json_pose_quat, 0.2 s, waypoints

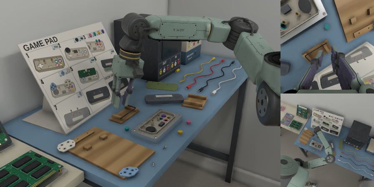R 700 28 75, 16 12 -98, 45 88 18, 22. Base. Camera 152 703 487, 52 -75 -41, -82 -57 0
{"arm": {"position": [0.700, 0.028, 0.075], "rotation": [0.063, 0.237, 0.966, 0.077], "gripper": 0.022}, "base": [0.000, 0.000, 0.000]}

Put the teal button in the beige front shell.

{"arm": {"position": [0.690, 0.027, 0.075], "rotation": [0.039, 0.370, 0.920, 0.121]}}
